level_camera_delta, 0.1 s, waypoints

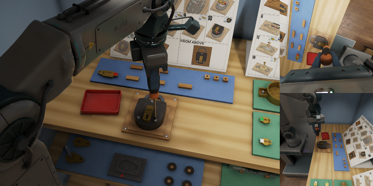R 1 514 496, 0 100 0, 18 0 -98, 31. Camera 1584, -4 75 66, 100 6 0

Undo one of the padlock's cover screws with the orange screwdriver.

R500499504500607500469
